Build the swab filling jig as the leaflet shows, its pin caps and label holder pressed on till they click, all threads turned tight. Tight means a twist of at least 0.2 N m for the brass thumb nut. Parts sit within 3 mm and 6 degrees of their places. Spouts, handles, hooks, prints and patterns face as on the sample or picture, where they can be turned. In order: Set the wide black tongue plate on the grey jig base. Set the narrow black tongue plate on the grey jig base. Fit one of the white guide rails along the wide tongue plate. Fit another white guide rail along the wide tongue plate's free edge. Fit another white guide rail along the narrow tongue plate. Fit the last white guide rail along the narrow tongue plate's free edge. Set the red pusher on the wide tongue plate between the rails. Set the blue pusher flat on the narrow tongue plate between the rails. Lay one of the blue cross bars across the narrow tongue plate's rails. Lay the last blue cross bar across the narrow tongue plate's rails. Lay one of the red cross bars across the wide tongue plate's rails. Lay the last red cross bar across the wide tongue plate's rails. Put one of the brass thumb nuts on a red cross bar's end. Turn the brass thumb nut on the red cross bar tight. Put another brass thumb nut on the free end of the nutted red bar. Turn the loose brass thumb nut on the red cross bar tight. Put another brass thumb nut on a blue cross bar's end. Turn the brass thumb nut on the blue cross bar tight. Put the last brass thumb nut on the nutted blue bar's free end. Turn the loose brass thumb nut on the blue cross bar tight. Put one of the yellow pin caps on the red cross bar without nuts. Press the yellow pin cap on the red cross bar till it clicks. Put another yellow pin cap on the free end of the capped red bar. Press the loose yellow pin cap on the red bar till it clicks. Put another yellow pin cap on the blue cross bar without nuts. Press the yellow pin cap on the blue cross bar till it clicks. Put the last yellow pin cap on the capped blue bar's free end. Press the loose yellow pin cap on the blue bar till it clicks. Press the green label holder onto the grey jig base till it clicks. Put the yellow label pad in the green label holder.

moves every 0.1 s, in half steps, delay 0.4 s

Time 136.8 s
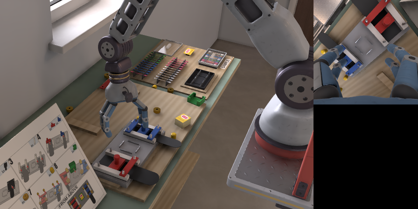C534 R483701509512597481405505468098t518442647i518556647m482556647r482443647e522559500

R471502618506586509500
R472502617506586509500
R472504617503584510500
R472506617502584511500
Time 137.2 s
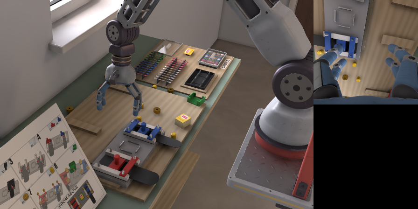C534 R477700534496599485404501528100t518441647i518558647m482558647r482442647e527561512

R471508618499584514500
R472508617498584516500
R472512617497584518500
R471516616497582518500
